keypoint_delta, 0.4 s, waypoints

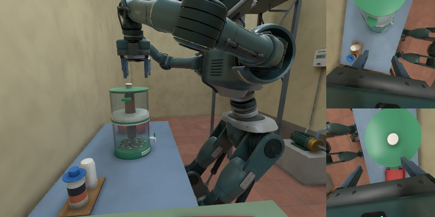R -138 9 899, 4 97 -26, -99 1 -12, 110. L -104 11 608, -3 97 25, 99 0 12, 66. Base. Camera 441, 0 23 97, 100 2 0

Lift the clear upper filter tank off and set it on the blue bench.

R500500500 L500500500 B532448504
